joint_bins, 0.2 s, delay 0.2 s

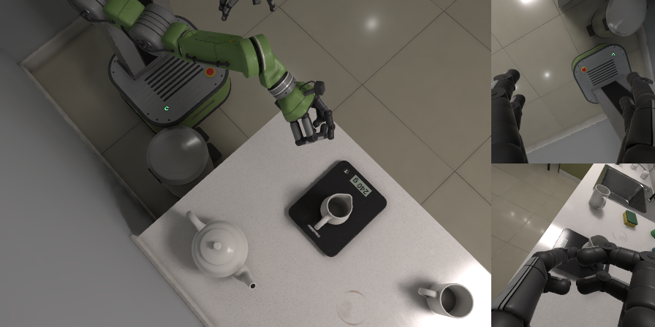R joints -18 38 36 48 152 75 -125, 820 8 1133, 84 15 -53, 35 -89 30, 0, tips 0 0 147, 18 11 108, -18 11 109, -18 -11 109. L joints 2 -55 83 92 113 163 169, 346 183 922, 3 -11 -99, -47 -88 8, 126, tips 18 74 147, 18 -74 147, -18 -74 147, -18 74 147. Torso joints 696. Camera 948 -335 2144, -20 15 -97, 67 74 -2

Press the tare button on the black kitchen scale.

128 128 128 126 128 127 129 0 128 128 128 128 128 128 128 128 128 128 128 128 128 129 127 129 126 130 126 255 128 128 128 128 128 128 128 128 128 128 128 128 114
